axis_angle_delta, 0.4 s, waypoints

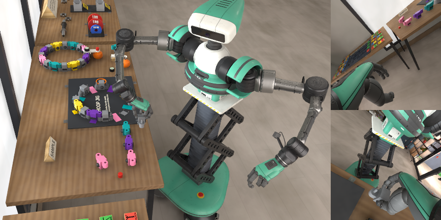R 384 -114 95, -1 0 -100, -82 57 1, 30, tips 15 23 124, 24 68 126, 7 69 125, -10 41 58, -21 41 52. L 307 539 135, 1 -2 -100, -91 41 -2, 44, tips 16 -17 124, 24 -76 125, 7 -77 125, -10 -40 66, -21 -39 60. Base. Camera 1256 894 1187, -57 -55 -62, -74 67 8

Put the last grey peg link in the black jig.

right position: -0.5 -10.0 2.7; rotation: -0.02 0.04 -1.00 24.6; gripper: 1.6; thumb: 0.2 2.3 -0.7; index: -0.2 -1.4 -0.3; middle: -0.1 -1.1 -0.4; ring: -0.1 0.1 -0.1; little: 0.0 0.0 0.0
left position: 0.0 -0.1 0.1; rotation: 0.76 -0.63 0.13 0.1; gripper: 4.4; thumb: 0.0 0.0 0.0; index: 0.1 0.0 0.0; ring: 0.0 0.0 0.0; little: 0.0 0.0 0.0
base: 0.0 0.0 0.0
